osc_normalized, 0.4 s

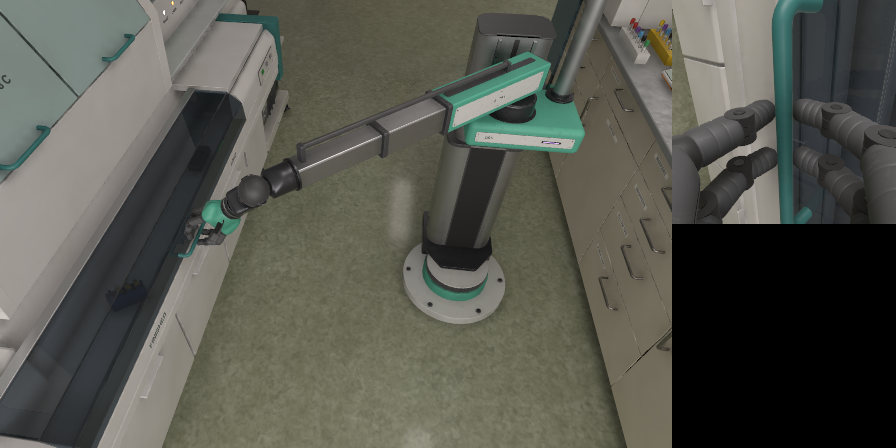R 640 -840 72, 0 -70 -71, 0 -71 70, 10, tips 18 -13 147, 18 13 146, -18 13 146, -18 -12 147. Camera 1388 -372 990, -67 -9 -74, -14 99 0

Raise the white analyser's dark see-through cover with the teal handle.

[-0.001, -0.002, 0.020, -0.023, 0.005, -0.001, 1.00, 0.000, 0.039, 0.000, 0.000, -0.029, -0.002, 0.000, -0.040, -0.002, 0.000, 0.031, 0.001]
